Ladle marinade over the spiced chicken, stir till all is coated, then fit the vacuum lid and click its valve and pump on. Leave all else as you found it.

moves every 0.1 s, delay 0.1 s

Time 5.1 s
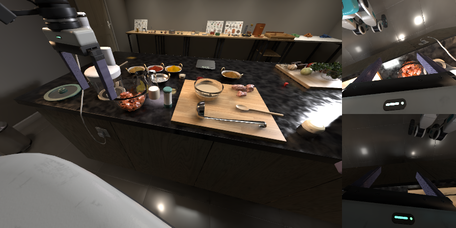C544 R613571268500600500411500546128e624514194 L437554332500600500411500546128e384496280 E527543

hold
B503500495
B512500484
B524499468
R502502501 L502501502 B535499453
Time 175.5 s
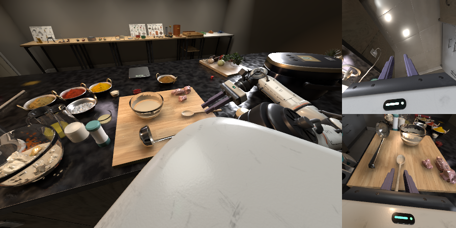C543 R541589359419556484480500598033e606563296 L386557182466594501495499400036e418532117 E442542

R510477508499504500518
R510481513499507500500e501495502
R509485517499510499500e501497500
R509489522499514499500
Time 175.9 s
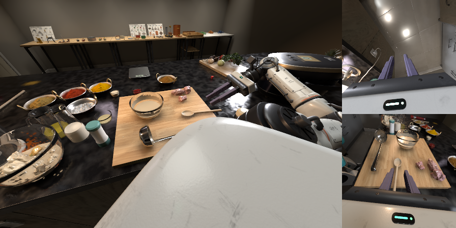C543 R546579364418556492491501600051e607559297 L386557182466594501495499400036e418532117 E442542

R509492525499516499500
R509495527499518499500
R509496529499519499500
R510497529499519499500
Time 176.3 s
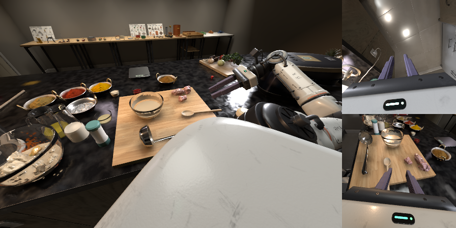C543 R549576374419558510514503599051e608557295 L386557182466594501495499400036e418532117 E442542

R510497529499518498500e501497498
R510496529499518498500
R510496529499519499500
R511497528499519499500
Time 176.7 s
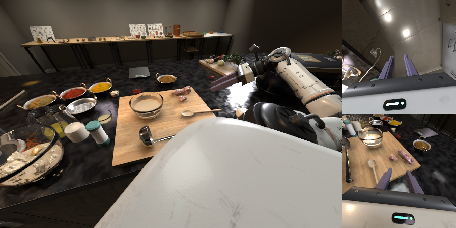C543 R554575387426560530540504592051e609555295 L386557182466594501495499400036e418532117 E442542

R511498529499519499500
R511498530499519498500
R511499530498519498500e501490503
R512500530499519499500e500491506
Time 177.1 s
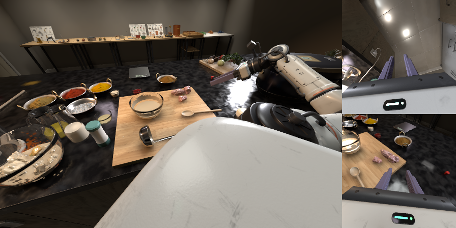C543 R559574400438563548564505576051e609550296 L386557182466594501495499400036e418532117 E442542

R512501531499519499500e500488506
R512502531499519498500e499485509
R512502531499519498500e497485514
R512504532499519498500
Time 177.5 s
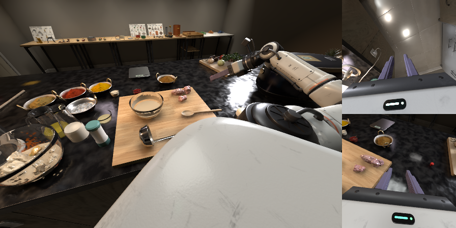C543 R564575413455565562583505555051e609545300 L386557182466594501495499400036e419532117 E442542

R512506533499519498500
R512507533499519499500
R513508534499519499500
R513510535499519498500
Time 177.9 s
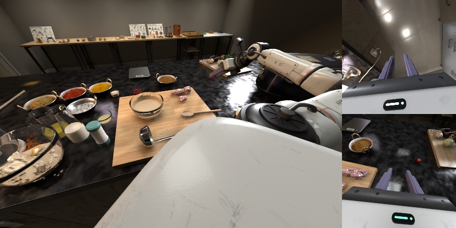C543 R570578430478567571596504526051e605538310 L386558182466594501495499400036e419532117 E442542

R512511535498519498500e482493532
R512511535498519498500e479498533
R512511535499519498500
R512511534499519498500
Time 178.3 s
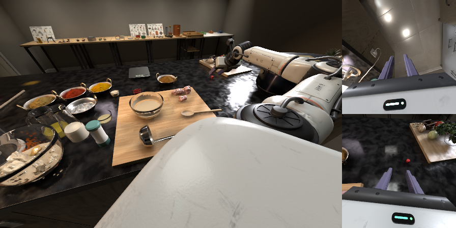C543 R574582443497569572600503502051e596535324 L386557182466594501495499400036e418532117 E442542

R511511531499517498500
R508508523499513498500
R506505514500509499500
R504502506
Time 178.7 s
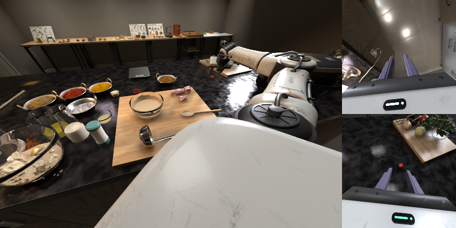C543 R578586456515570570598501479051e586536335 L386557182466594501495499400036e419532117 E442542

R502501501500501499500
R501500500
hold
R500501501500500500488
